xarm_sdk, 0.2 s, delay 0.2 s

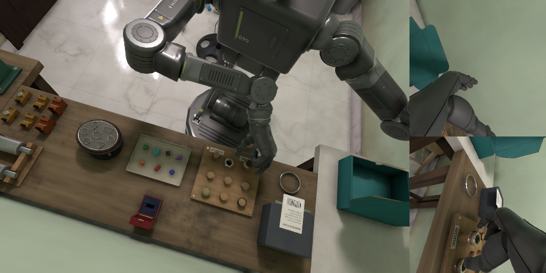R 433 161 51, 57 -15 -81, 25 97 1, 43, tips 15 7 125, 15 87 126, 6 43 73, -10 40 64, -22 40 58. L 358 385 378, 85 -51 10, -51 -77 38, 96, tips 15 12 123, 21 -106 124, 4 -106 125, -13 -107 122, -28 -104 102. Camera 686 82 685, -38 -11 -92, -48 87 9
right.set_servo_cartesian([432.9, 160.6, 50.9, 179.6, 36.1, 165.1])
right.set_gripper_position(383)
right.move_thumb(14.8, 6.8, 124.9)
right.move_index(15.0, 86.9, 125.8)
right.move_middle(6.1, 43.2, 72.6)
right.move_ring(-9.7, 40.5, 64.3)
right.move_little(-21.9, 40.1, 57.7)
left.set_servo_cartesian([358.1, 384.7, 378.1, 75.6, -66.9, 72.3])
left.set_gripper_position(850)
left.move_thumb(15.0, 11.9, 123.1)
left.move_index(21.1, -105.6, 124.2)
left.move_middle(4.0, -106.2, 125.3)
left.move_ring(-12.6, -106.9, 121.5)
left.move_little(-28.2, -104.3, 102.2)

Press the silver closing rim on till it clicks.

right.set_servo_cartesian([433.9, 152.1, 43.6, 179.8, 33.6, 165.2])
right.set_gripper_position(411)
right.move_thumb(14.9, 4.2, 124.8)
right.move_index(14.9, 87.9, 125.8)
right.move_middle(6.1, 43.3, 74.2)
right.move_ring(-9.7, 40.5, 65.7)
right.move_little(-20.9, 40.1, 58.9)
left.set_servo_cartesian([358.2, 384.6, 378.1, 75.6, -67.0, 72.3])
